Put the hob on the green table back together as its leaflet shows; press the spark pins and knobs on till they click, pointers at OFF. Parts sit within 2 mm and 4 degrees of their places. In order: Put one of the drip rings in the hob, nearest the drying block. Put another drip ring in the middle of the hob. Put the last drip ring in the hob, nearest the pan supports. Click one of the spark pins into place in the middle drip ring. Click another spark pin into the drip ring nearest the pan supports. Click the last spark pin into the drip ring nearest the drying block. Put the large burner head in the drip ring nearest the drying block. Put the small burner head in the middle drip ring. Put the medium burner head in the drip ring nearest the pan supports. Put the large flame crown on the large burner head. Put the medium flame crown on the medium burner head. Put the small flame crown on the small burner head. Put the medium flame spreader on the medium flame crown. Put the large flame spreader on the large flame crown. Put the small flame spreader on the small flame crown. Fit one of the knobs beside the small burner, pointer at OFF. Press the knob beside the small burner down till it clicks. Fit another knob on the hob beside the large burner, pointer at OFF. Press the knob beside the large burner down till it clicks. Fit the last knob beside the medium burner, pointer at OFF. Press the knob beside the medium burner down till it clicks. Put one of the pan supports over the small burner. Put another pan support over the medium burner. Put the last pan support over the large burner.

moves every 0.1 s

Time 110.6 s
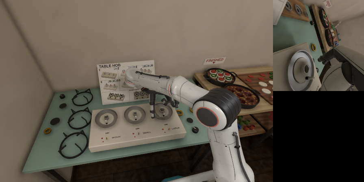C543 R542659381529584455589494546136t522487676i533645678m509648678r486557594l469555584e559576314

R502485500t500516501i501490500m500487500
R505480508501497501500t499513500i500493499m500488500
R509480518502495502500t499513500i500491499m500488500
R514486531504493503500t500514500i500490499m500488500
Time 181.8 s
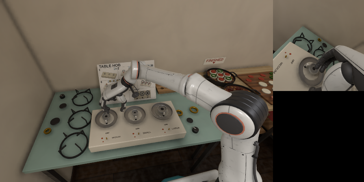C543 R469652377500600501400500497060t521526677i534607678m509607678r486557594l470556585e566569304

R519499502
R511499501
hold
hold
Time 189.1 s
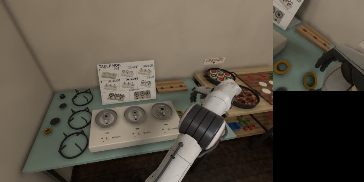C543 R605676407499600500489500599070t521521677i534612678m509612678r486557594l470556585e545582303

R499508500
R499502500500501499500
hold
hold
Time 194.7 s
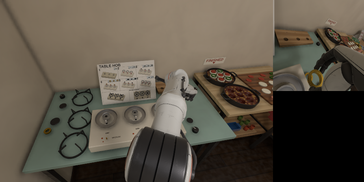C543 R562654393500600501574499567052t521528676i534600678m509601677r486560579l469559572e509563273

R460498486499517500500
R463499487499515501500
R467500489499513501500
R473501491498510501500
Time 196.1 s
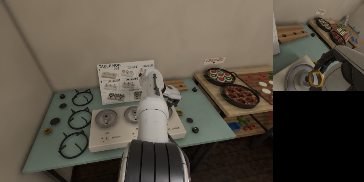C543 R543654387500600500589500546052t521528676i534600678m509601677r486560579l469559572e506563268

hold
hold
R498504505
R495509510
R495512509
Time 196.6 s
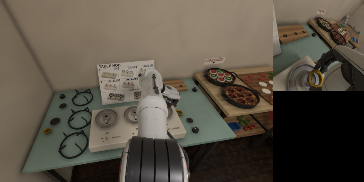C543 R542656389500600500589500546052t521528676i534600678m509601677r486560579l469559572e507563270

R497512506
R499510502
R500508500
R500504499
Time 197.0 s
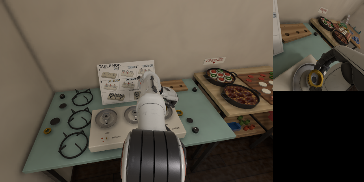C543 R541661391500600500589500546052t521527676i534600678m509601677r486560579l469559572e507563274

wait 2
Rt500506499i499497499m500497499
R500500500t500501500i500499500m500499500
Rt500499500i500501500m500501500
Rt500499500i500502500m500502500
Rt500498500i500503500m500503500
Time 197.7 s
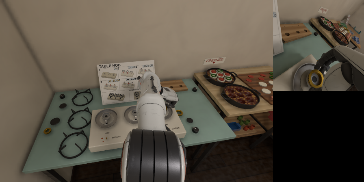C543 R541661391500600500589500546056t521525676i534602678m509603678r486560579l469559572e507563274

Rt500498500i500503500m500503500
Rt500494500i500508500m500508500r500500504l501498503
Rt500496500r500498505l501496505
Rt500498500i500505500r500496506l500499506
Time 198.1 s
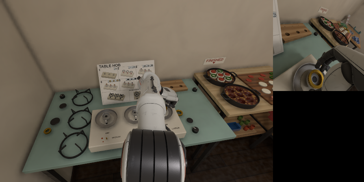C543 R541661391500600500589500546069t521521676i534610678m509611678r486559584l469556577e507563274

Rr500498507l500499504
Rr500499506
Rr500501505l501500502
Rr500500503l501500502
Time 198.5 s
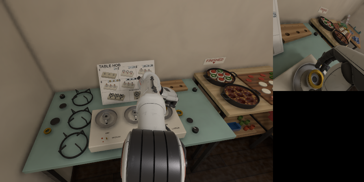C543 R541661391500600500589500546069t521521676i534611678m509611678r486557591l469556580e507563274

R500499499t501502500i500499500m500499500r500500503l501500505
R500494499t501503500
R500487499t500501500m500500501
R500478500t500503500i499498500m500499500
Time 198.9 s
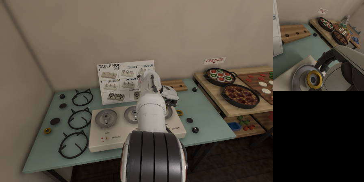C543 R541657391500600500589500546067t521523676i534610678m509611678r486557594l470556585e507563273

R501471500500499500500t500510499i499495500m500495499r500500497l500500497
R510473502500494500500t500501500i500499500m500499500r499500500l500499500
R522481505500487500500r500500501l500500501
R530492508500483500500m500501500
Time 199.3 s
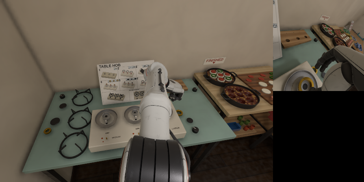C543 R547648392500600500582500557063t521525676i534609678m509609678r486557594l469556585e507563270

R532500509500482500500
R531505508500482500500
R529507508501482500500
R528509507501482500500
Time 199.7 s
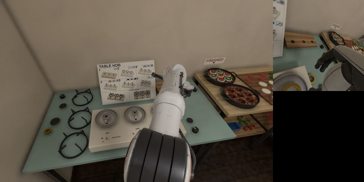C543 R560650396500600499563501577063t521524676i534609678m509609677r486557594l469556585e509563272

R527512507501482500500
R525515506501482500500
R522518505501482500500
R519522505502482500500
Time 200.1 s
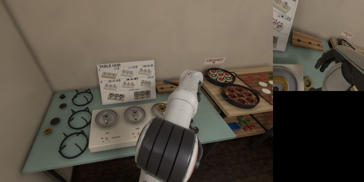C543 R570657399500600499539501592063t521524676i534609678m509609677r486557594l469556585e514564279

R516525504502482500500
R512529503501483500500
R508530502501484500500
R504529500501485500500
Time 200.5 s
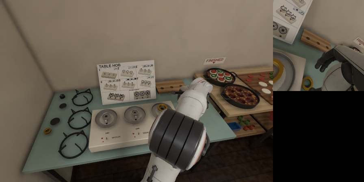C543 R575669401500600499515501599063t521524676i534609678m509609677r486557594l469556585e521567286

R502525499501488500500
R501521500501491501500
R501516500500493501500
R500510499500496500500
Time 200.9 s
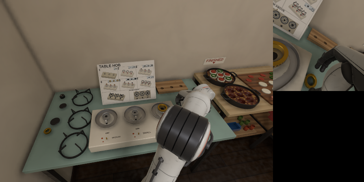C543 R576677401500600499501501600063t521524676i534609678m509609677r486557594l469556585e526569291

hold
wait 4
R499499499
hold
hold
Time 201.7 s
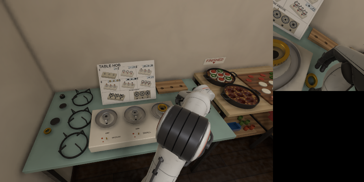C543 R576678401500600500501500600063t521524676i534609678m509609677r486557594l469556585e526569291

R499504499
R499509499500499500500
R500514499
R500516499
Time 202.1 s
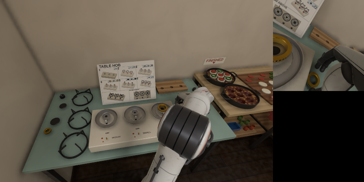C543 R576682401500600500500500600063t521524676i534609678m509609677r486557594l469556585e527570293

R500515499
R499510499
hold
hold
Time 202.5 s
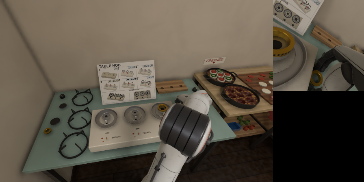C543 R576686401500600500500500600063t521524676i534609678m509609677r486557594l469556585e528571294

hold
R500500500t500503500i500497500m500498500
Rt500505500i500495500m500496500
Rt500505500i500495500m500496500
Rt500504500i500495500m500496500
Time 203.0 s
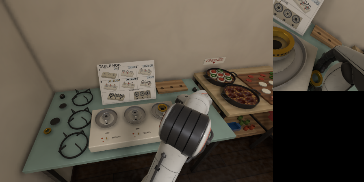C543 R576686401500600500500500600054t521529676i534604678m509605677r486557594l469556585e528571294

Rt500504500i500495500m500496500
Ri500495500m500496500
Rt500504500i500495500m500496500
Rt500504500i500495500m500496500
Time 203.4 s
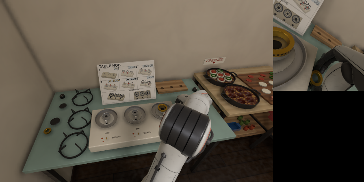C543 R576686401500600500500500600046t521532677i534599678m509599677r486557594l469556585e528571294

Rt500499500i500499500m500496501
Rm500496501
R499501499t500505499i499497499m500500499r500500499l501500499
Rt501511498i499495499m500499498r500500496l501500496
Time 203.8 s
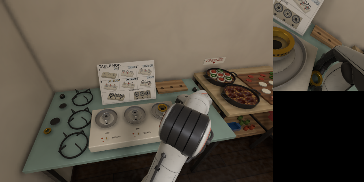C543 R576686401500600500500500600045t521532676i534598678m509598678r486557593l470556584e528571294

Rt501515497i499493499m500497498
Rt501513498r500500496l501501496
Rm500495499r500500496l501501496
Rr500500496
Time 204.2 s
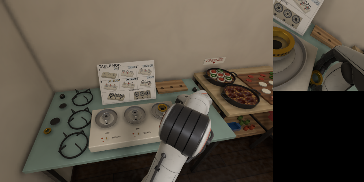C543 R576686401500600500500500600043t521534676i534598678m509598677r486557587l470557579e528571294

Rr500501496l500501497
R500499499r499501496l500501497
R500493499
R500485499r500501496l500501497
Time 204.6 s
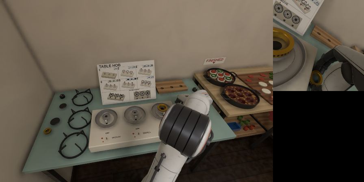C543 R576685401500600500500500600043t521534676i534598678m509598678r486558583l470558575e528571294

R500475500
R499467500
R498459499500498500500r499502499l500501499
R495454498500495500500
